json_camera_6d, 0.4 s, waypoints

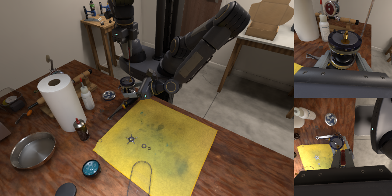R -82 -187 700, 0 72 69, 52 -59 62, 11. L -88 -39 799, -91 7 42, 27 -66 70, 69. Base. Camera 594, 0 -73 -69
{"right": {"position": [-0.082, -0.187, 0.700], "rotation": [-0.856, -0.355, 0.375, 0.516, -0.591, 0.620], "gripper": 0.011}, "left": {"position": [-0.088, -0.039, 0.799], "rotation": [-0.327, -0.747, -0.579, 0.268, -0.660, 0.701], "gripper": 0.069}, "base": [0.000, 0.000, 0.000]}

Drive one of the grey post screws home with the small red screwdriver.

{"right": {"position": [-0.082, -0.185, 0.698], "rotation": [-0.909, 0.286, -0.303, -0.417, -0.622, 0.663], "gripper": 0.000}, "left": {"position": [-0.088, -0.039, 0.798], "rotation": [-0.321, -0.747, -0.582, 0.269, -0.661, 0.700], "gripper": 0.059}, "base": [0.000, 0.000, 0.000]}
